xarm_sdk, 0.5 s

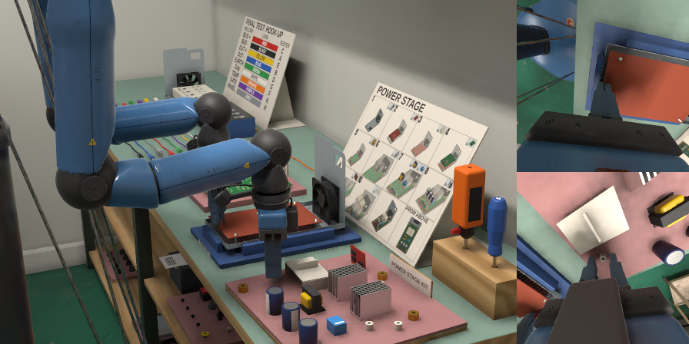R 359 -204 46, 0 0 -100, -34 -94 0, 26. L 325 12 68, 0 0 -100, 100 0 0, 0. Base. Camera -138 -1462 704, 33 88 -33, 93 -36 -3
right.set_servo_cartesian([358.7, -204.1, 46.0, 179.8, -0.2, -20.0])
right.set_gripper_position(234)
left.set_servo_cartesian([325.1, 12.4, 68.4, -179.8, 0.1, 90.1])
left.set_gripper_position(3)
base.move(0.0, 0.0, 0.0)

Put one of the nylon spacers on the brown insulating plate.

left.set_servo_cartesian([325.3, 12.3, 52.9, -179.9, 0.1, 90.1])
left.set_gripper_position(0)
base.move(0.1, -0.1, 0.0)
